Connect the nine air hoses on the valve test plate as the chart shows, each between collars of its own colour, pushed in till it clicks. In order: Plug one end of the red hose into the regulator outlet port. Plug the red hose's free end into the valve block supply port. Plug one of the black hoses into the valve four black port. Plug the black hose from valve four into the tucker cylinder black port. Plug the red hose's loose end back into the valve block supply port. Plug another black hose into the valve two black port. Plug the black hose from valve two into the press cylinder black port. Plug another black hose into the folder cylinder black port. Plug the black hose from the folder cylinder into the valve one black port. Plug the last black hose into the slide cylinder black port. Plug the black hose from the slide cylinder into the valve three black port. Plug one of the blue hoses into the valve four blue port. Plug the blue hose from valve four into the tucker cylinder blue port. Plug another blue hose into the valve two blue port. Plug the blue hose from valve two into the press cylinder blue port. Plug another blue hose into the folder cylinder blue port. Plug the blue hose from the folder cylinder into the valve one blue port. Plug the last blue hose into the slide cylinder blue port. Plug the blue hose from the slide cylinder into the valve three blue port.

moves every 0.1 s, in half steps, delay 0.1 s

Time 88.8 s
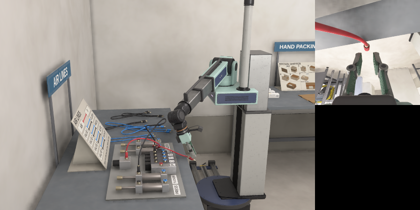C517 R547688650540591495513500599025e537631674

R490498502500498514500
R487506502
R487516502502500507500
R489520500
R492518500
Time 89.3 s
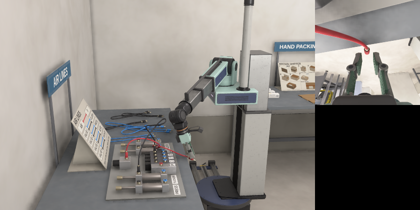C517 R545690650534594496513500599025e538631674

hold
hold
hold
R500500500500500500475
hold
hold
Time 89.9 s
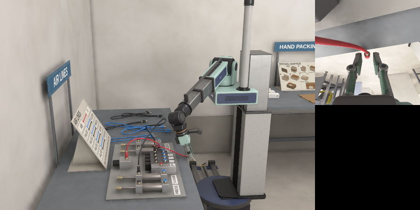C517 R545691650534594496513500599024e537632673

hold
hold
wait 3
R500472497500500506500
R501442493500500511500
R502408480502500521500
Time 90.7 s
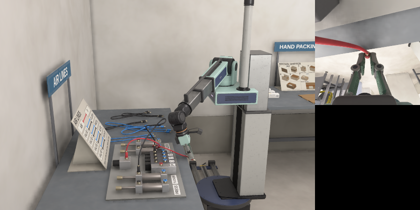C517 R544689650533594496513500599011e539628673

R500394465504500528500
R495404444505504535500
R491422425505506541500
R489442413507508545500
R489452407508508546500
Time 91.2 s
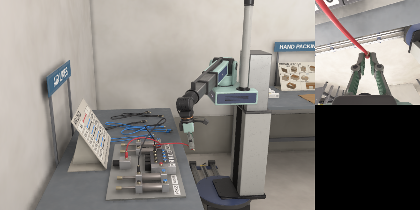C517 R544670640510599498515500599011e550610661

R486458407508508546500
R480462407508508546500
R475472407507510545500
R469482408510510545500
R462490409510510545500
